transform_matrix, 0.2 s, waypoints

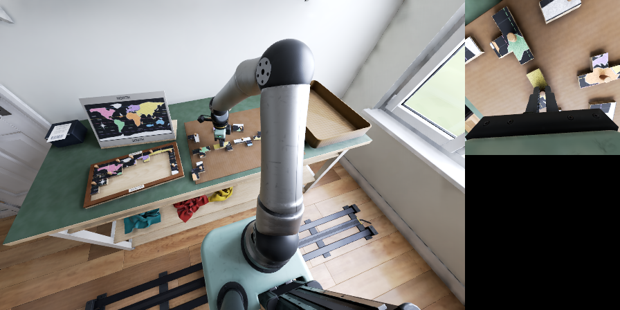R 515 25 32, 0 0 -100, 93 -36 0, 11. Base. Camera 3 128 631, 57 -18 -80, -30 -95 0
matrix: 0.360 0.933 -0.002 0.515 0.933 -0.360 0.004 0.025 0.003 -0.003 -1.000 0.032; gripper: 0.011
base: 0.000 0.000 0.000

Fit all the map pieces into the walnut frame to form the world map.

matrix: 0.361 0.933 -0.001 0.516 0.933 -0.361 0.004 0.027 0.003 -0.003 -1.000 0.056; gripper: 0.000
